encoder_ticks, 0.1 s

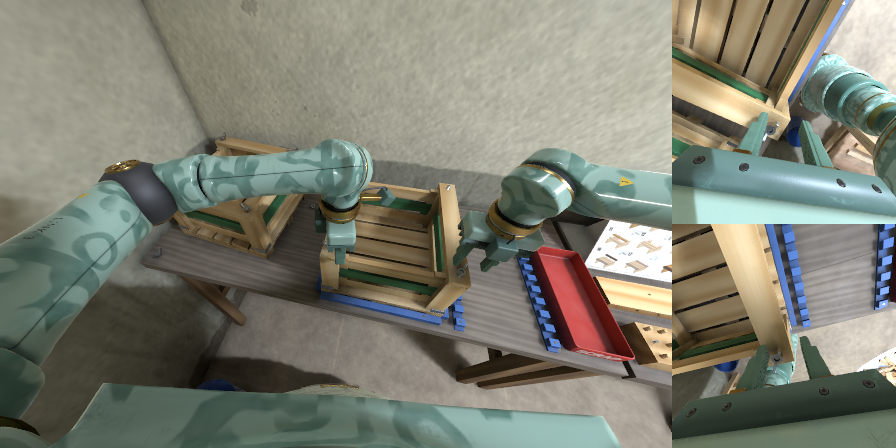R joints 98 62 -104 125 -124 96 46, 370 -264 1028, 0 0 -100, -21 -98 0, 44. L joints 80 15 -83 104 117 -118 -137, 388 11 1028, 0 0 -100, -100 -9 0, 44. Torso joints 403. Base. Camera 121 4 1435, 64 3 -77, 5 -100 0
3159,2756,867,3473,640,3142,2572,44,2960,2223,1101,3236,3383,703,485,44,403,0,0,2048

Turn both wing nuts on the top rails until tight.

3171,2772,856,3448,650,3137,2459,44,2973,2203,1079,3246,3380,723,584,44,403,0,0,2048
